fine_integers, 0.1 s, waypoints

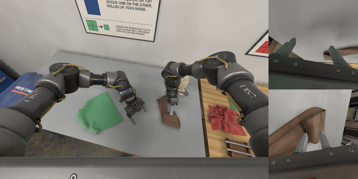R 436 -235 874, -57 -3 -82, -82 -3 58, 34. L 401 -36 878, -33 -38 -86, 74 -67 1, 100. Base. Head 0 54. Camera 123 0 1562, 58 0 -81, 0 -100 0
43617,-23469,87415,19048,-18237,-5726,3370,40073,-3603,87826,25961,11534,-6958,9950,0,0,0,11,9497

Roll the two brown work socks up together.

43620,-23485,88769,19797,-18936,-4825,3670,40032,-3617,87768,25982,11491,-6911,9950,-1,0,9,143,9381
